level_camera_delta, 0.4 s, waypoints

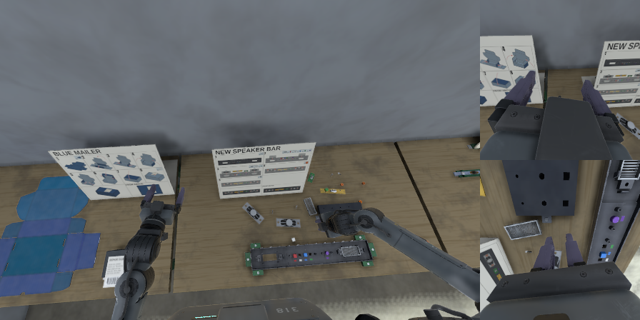R 379 867 22, 0 100 0, 25 0 -97, 25. L -266 633 135, 0 46 89, 99 15 -8, 94. Base. Head -4 68. Camera 945, 0 93 38, 100 0 0

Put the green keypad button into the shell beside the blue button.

R574500648500478501500 L500500500 B500500500
